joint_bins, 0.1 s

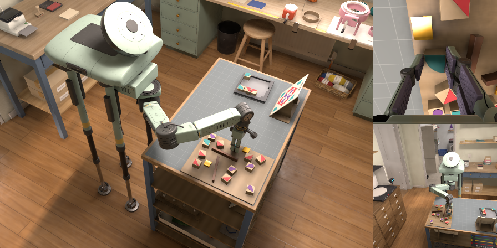R joints 48 107 -83 99 -72 95 55, 725 31 43, 0 0 -100, -4 -100 0, 35. Torso joints 581. Base. Camera 1000 -1073 1455, -30 59 -75, 88 48 2

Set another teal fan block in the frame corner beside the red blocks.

124 130 129 127 130 129 131 65 128 128 128 128
